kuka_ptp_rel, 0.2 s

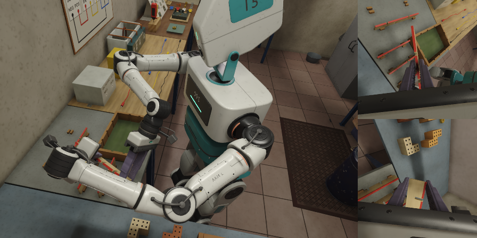R joints 97 4 -88 107 -119 77 -18, 442 145 1044, 51 35 -79, 64 45 62, 46. L joints 79 20 -59 61 -74 98 -6, 526 36 1052, -25 -59 -77, -67 -46 58, 12. Torso joints 384. Base. Camera 484 578 1733, -31 -66 -69, -93 35 9

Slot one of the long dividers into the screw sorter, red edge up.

R: GRIP(36.3)
L: GRIP(0.0)
